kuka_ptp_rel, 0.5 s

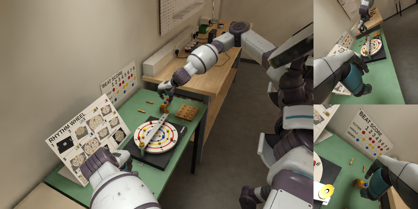R joints 131 51 -120 116 47 -73 86, 731 -258 141, 1 -20 -98, 98 -20 5, 20, tips 21 30 153, 22 86 155, 8 55 93. L joints 132 82 -109 110 117 -58 -46, 606 388 215, 1 0 -100, -40 92 -1, 40, tips 22 -28 153, 34 -88 155, 9 -89 154. Torso joints 446. Base. Camera 246 748 923, 39 -70 -60, -89 -46 -4

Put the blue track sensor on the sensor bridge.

R: PTP_REL {A1 -1.10, A2 4.04, A3 -3.31, A4 -3.34, A5 -7.70, A6 11.62, A7 -13.84}
R: GRIP(1.2)
R: SET_thumb({thumb_x 0.7, thumb_y 14.4, thumb_z -4.0})
R: SET_index({index_x 2.1, index_y -17.4, index_z -4.2})
R: SET_middle({middle_x 0.1, middle_y -0.8, middle_z -3.2})
L: PTP_REL {A1 -0.28, A2 -0.05, A3 -0.18, A4 -0.09, A5 0.01, A6 0.21, A7 -0.18}
L: GRIP(40.5)
SET_torso({t1 2.0})
